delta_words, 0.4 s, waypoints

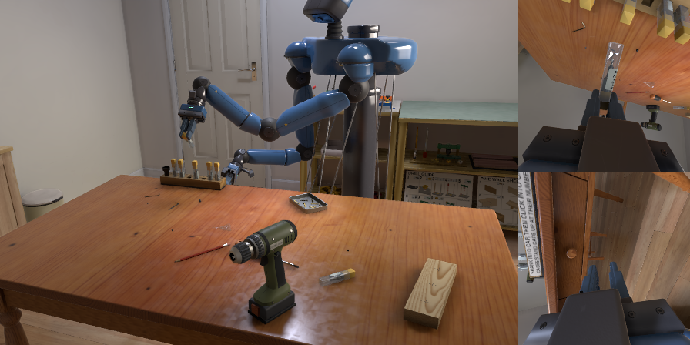R -187 710 1846, -37 45 -82, -16 83 53, 22. L -290 391 1599, -26 73 -63, 96 9 -28, 17. Base. Camera 1367, -1 32 95, 100 3 0

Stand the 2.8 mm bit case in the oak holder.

R right 0 L left 1 down 35 away 93 tipnear 4 cw 3 tipright 4 close 4 B500500500
